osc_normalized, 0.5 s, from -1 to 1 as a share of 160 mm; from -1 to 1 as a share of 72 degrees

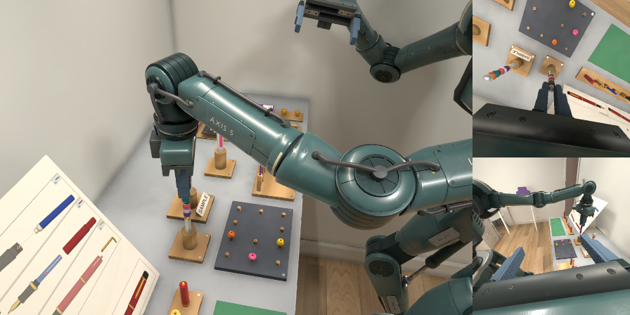R 420 -114 332, -3 96 -27, 99 7 15, 110. L 612 257 156, 0 -1 -100, -30 95 -1, 12. Camera 400 700 593, 20 -77 -61, -96 -26 1

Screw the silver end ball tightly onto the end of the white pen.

[0.000, 0.000, 0.000, 0.000, 0.000, 0.000, -1.00, 0.000, 0.000, 0.000, 0.002, -0.001, -0.812, 0.99]
